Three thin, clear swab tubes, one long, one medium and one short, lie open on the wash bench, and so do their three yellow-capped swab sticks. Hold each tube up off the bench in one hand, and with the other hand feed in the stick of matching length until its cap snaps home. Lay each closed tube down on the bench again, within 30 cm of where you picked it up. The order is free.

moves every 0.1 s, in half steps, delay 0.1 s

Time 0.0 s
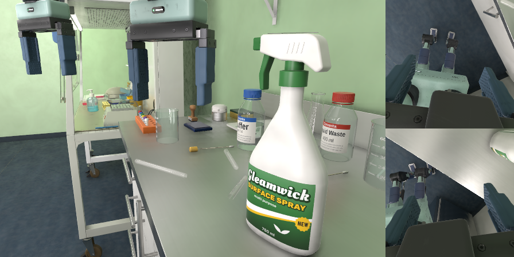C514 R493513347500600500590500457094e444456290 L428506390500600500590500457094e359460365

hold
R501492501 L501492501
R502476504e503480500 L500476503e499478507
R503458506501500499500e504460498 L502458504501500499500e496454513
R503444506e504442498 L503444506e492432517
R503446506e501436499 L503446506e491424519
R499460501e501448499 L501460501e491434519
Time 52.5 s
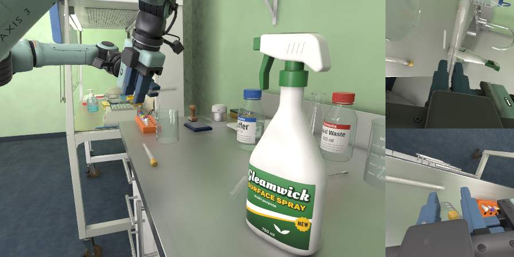C514 R463522419468591526430458558032e473463330 L475519430570542442532409474009e382500410

R522496523
R521494522
R516496518
R510496509
hold
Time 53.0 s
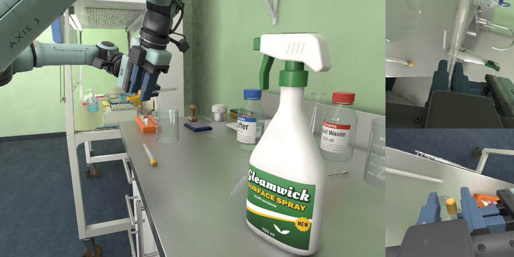C514 R467521423467591526430458558032e474466333 L476519430570542442532409474009e382500410

R503498503
hold
hold
R500500500500500500468
hold
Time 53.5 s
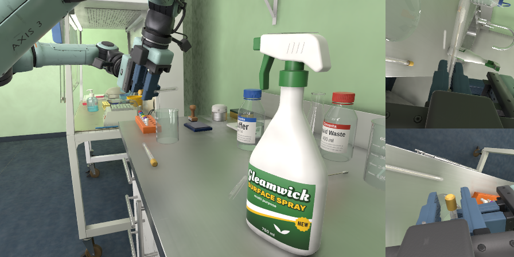C514 R467520423467591526430458558013e474466334 L476519430570542442532409474009e382500410

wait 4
R497500497
R495500493
hold
hold
hold
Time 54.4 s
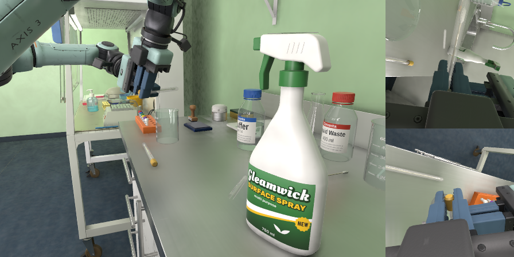C514 R467520423468591526430458558013e474466333 L475520429570541442532409474009e382500410

hold
L502500504501498499523
hold
hold
L500500500
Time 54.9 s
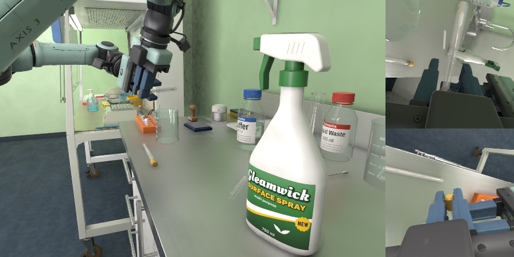C514 R466520422468591526430458558013e474466333 L476519430571541442532409474032e382500410

L499500501
L494498503
L485492511
L471482523
R504508498499500499500 L462478530
R514520497496502496500 L459478530
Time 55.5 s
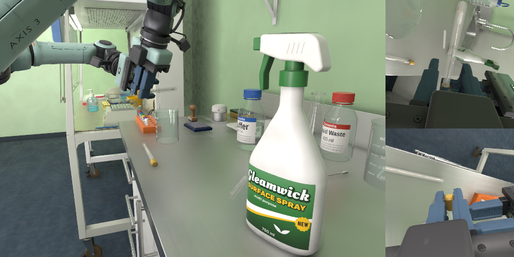C514 R467521422468591526430459558013e474466333 L472517432571541443532409474032e381499411

R529536492492502490500 L465484514499500501505
R545548487488504486500 L473494488
R554558482486506482500 L477504466
R566568479484506480500 L482512446500500500505
R585588472478508474500 L494524424
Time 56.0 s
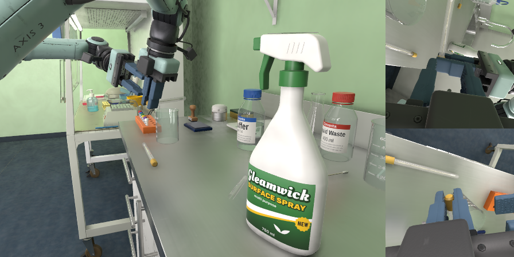C514 R475530420476595520429469563013e475468335 L467516431571541442532409474042e371493413

R600608467472508469500 L503532411
R603626467470510465500 L506532416
R589626471472510466500 L504524436
R560606479479508475500 L500514465
R533578487487504485500
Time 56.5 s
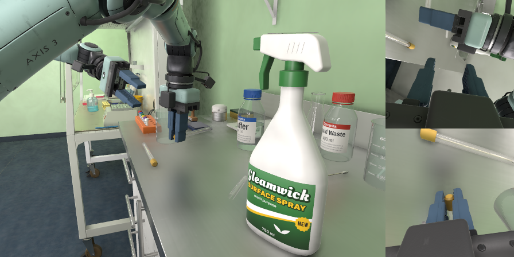C514 R492552414497600502429496570013e478475342 L467521417571541443532409474042e362486412

R515548495
R507526498
R501512499
R500506500500500500513
hold
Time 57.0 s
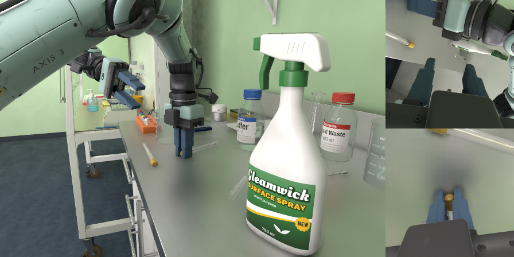C514 R494558413500600500429500571013e478477344 L467522416571541443532409474042e362485412

hold
hold
hold
L500500500
hold
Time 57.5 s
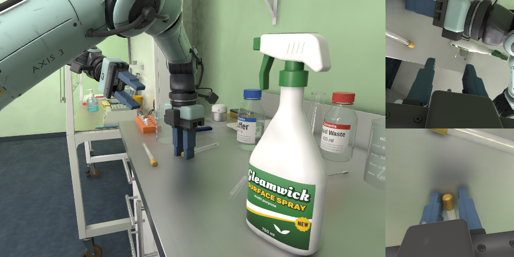C514 R494558413500600500429500571026e478477343 L467522416571541443532409474042e362485412

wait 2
R500490500500502500500
R500478497500508500500
R507458490500526500500
R513446482500546500500
R521444474500568500500
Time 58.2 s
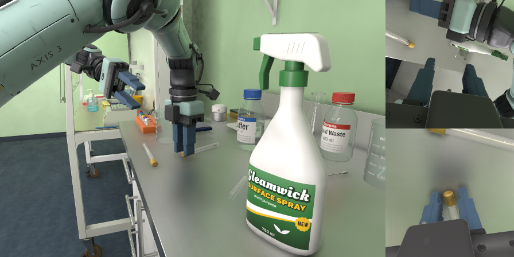C514 R495553412500600500437500578026e477475342 L467522416571541443532409474042e362485412

R526448469500582500500 L501500499
R529454462500590500500 L511504497503502503500
R532460459500592500504 L525508488505502507496
R535466456500594500500 L551516476513504515500
R538470453500594500503 L576524464519504523494
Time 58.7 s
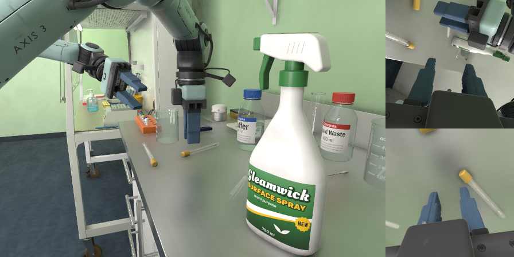C514 R500545406500600500485500599030e475470337 L469522415569544443534410473038e364486411

R540476450499594499500 L593528458524506527500
R540480450500594500500 L596530455525506529500
R540484450500594500500 L580526462521506525500
R542488449500596500505 L560518470516504518500
R540492447499596501500 L533510484
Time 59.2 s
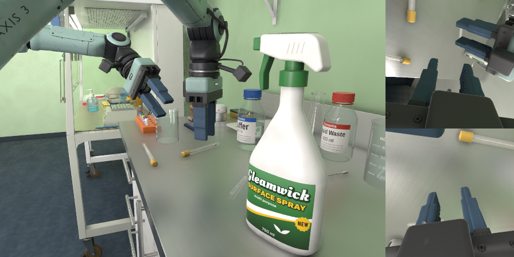C514 R508540395500600500553500585038e474464331 L486528407557564448547423457034e387488402

R541496446499596501500 L515504492
R540498447500594500500
R540502447499594499504
R540506447499594499500
R542512449500594500500 L500500500
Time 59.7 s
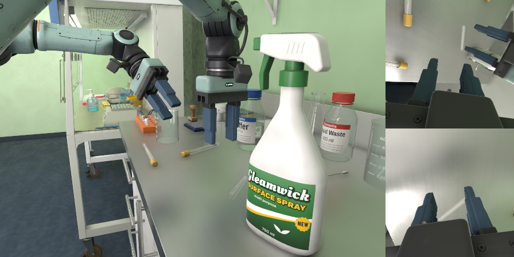C514 R516540384500600500593500536042e473462326 L488528406556566449549425456034e389488400

R540520450500594500500
R538528453500594500500
R531536460500590500500
R524540468500582500500
R516538479500564500500
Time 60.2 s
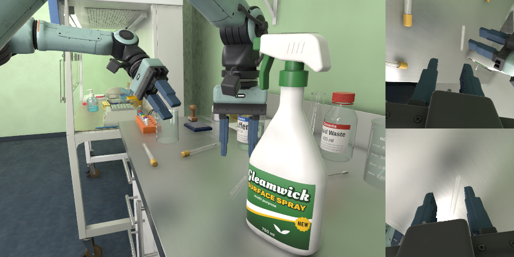C514 R523545376500600500598500480042e474462325 L488528406556566449549425456034e389488400

R509532487500544500500
R504520496499524499500
hold
R500504500500504500500
hold
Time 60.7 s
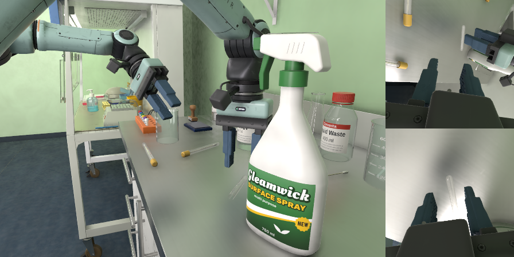C514 R524550374500600500590500456042e475463325 L488528406556566449549425456034e389488400

hold
hold
R500516500500500500491
R501530499500500500488
R500544497
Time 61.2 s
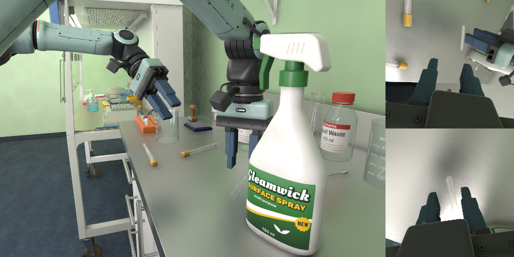C514 R524552374500600500590500456030e475464326 L488528406556566449549425456034e389488400

R503546497
R501538499
R500526500
hold
hold
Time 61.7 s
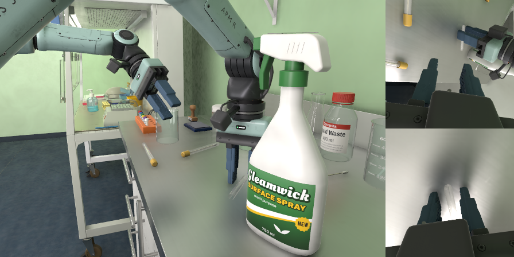C514 R525558374500600500590500456030e477466327 L488528406556566449549425456034e389488400

hold
R500502500500500500470
hold
R500502500
hold
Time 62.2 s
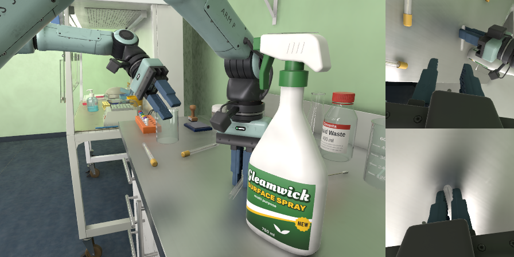C514 R525558374500600500590500456010e477466327 L488528406556566449549425456034e389488400

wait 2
R500490500
R497476503500502503500
R488448516506506514500
R473426535514512526500
R451420566523518540500
R429426592531522552500
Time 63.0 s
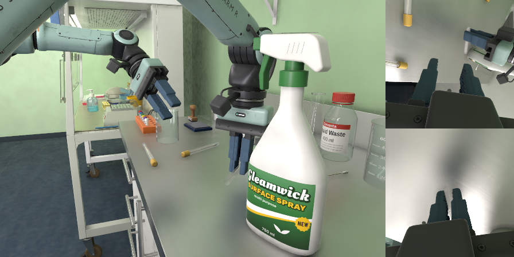C514 R521549378490599506587512452010e476465326 L488528406556566449549425456034e389488400

R413442616535526559500
R408452627540526561500
R414460624541526556500e523528507
R423462611539522549500
R441468585529518537500
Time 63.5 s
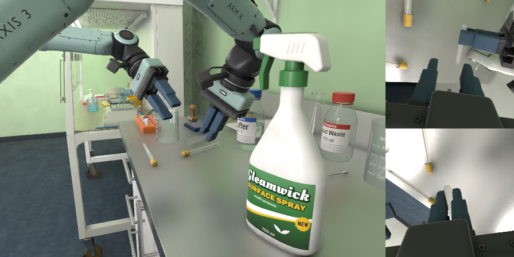C514 R505539401457584534565554447010e480470328 L488528406556566449549425456034e389488400

R460474558521512525500
R477484534
hold
hold
hold
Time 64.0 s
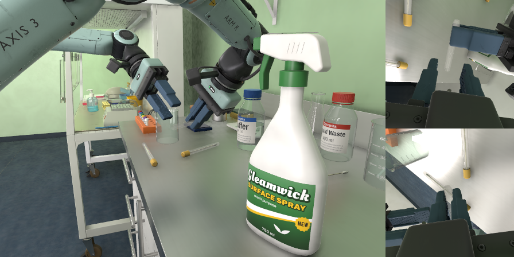C514 R500536409451575544556566450010e481471329 L488528406556566449549425456034e389488400

hold
L507506495
L514514491501500501495
L526528480
L536538473500498500500
L534538472
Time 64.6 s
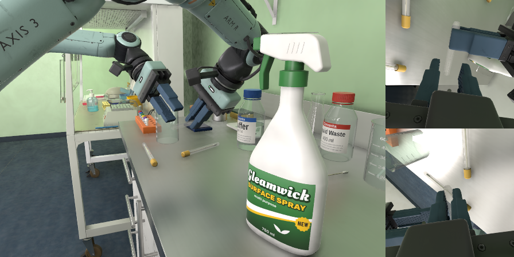C514 R499536409451575544556566450010e481471329 L491531404555566450549425456029e391489400

L527532476
L518520486
hold
hold
L500500500
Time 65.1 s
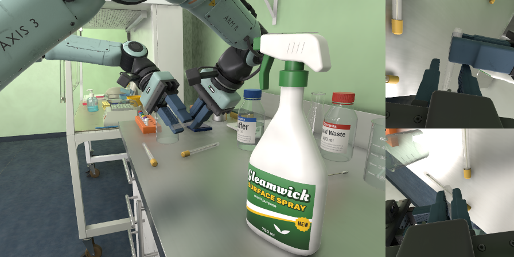C514 R500536409451575544556566450010e481471329 L495536400556566450549425456029e394492399

L500500500500500500471
hold
hold
hold
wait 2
R500500500500500500522
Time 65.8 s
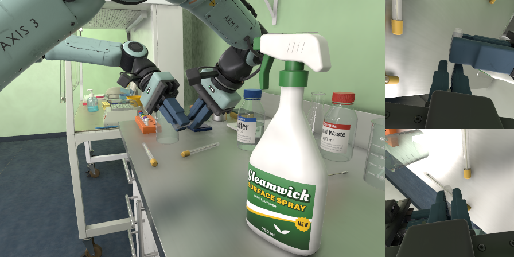C514 R500536409451575544556566450010e481471329 L495536400556566450549425456009e394492399

hold
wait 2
R500498500
R503496497
R510486492
R520470484
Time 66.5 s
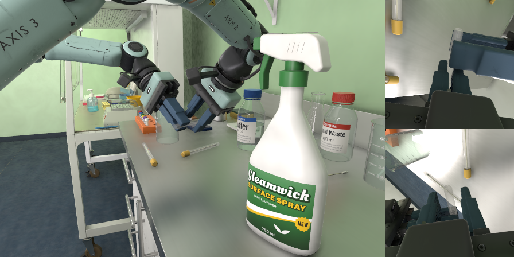C514 R500535409451575544556566450032e481471329 L495536400556566450549425456009e394492399

R527458476 L493500502500498500500
R527458476 L483502506500496500500
R530454479500500500508 L475500512497482497500
R536444481 L470502518494462492500
R540438485 L466500523491442486500
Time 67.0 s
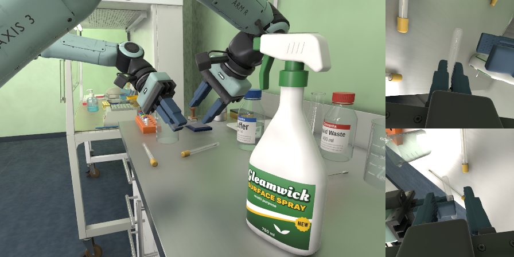C514 R506527404451575544556566450040e481470327 L492536402561564453551423461009e388488401

R536442493 L462502527491424481500
R528456499 L458502532492414476500
L453502536493408475500
L451502539496406475500
L448502539500410476500e441480505
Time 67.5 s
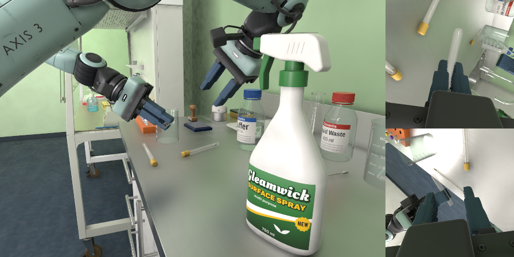C514 R511519403451575544556566450040e483473329 L486536407584552487552415492009e370477404

L449502535503418479500
L459500527505438483500
L471500520504458487500
L484500512503476494500
hold
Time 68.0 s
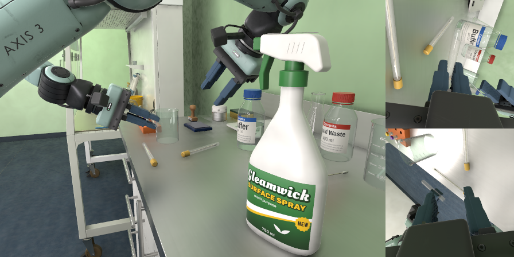C514 R511518403451575544556566450040e483473329 L477536413587541528539409513009e362474404

hold
hold
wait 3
R503506500499502501500
R507514498497504500500
R513524495494506500500e499506510
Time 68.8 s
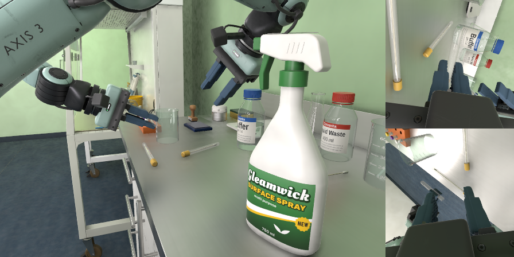C514 R511519403451575544556566449040e483473329 L477536413586541530539409513009e363474404

R518534492493506499500e496506516
R522542491492508500500e497508521
R526546489490510499500e497508524
R532550486487512496500e494508527
R535552483487512494500e491508530
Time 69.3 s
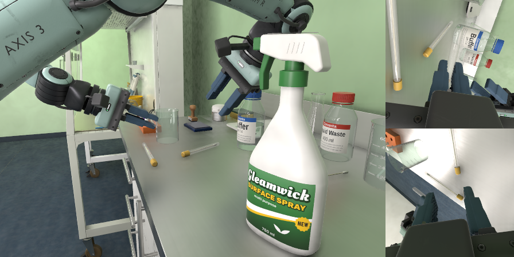C514 R514525402453577542553563444040e483474332 L477536413586541530539409513009e363474404

R539550478485514492500e490508532
R543544477485514489500e487506532 L500500500
R546536474485514487500e486504533
R548530474485514484500e483504533
R548520474486514482500e479502532
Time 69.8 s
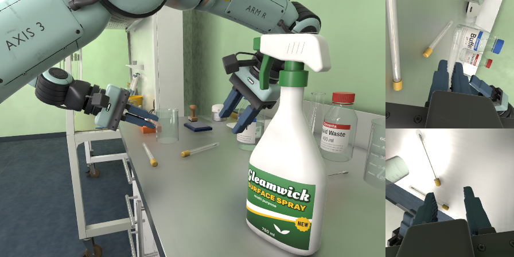C514 R522534398461584539551555433040e481476338 L477536413586541530539409513009e363474404

R547510472488512481500e479502529
R544500475491512481500e477500528
R542494478492510479500e480498525
R537490483493508480500e480496522
R532488486494506483500e482496519
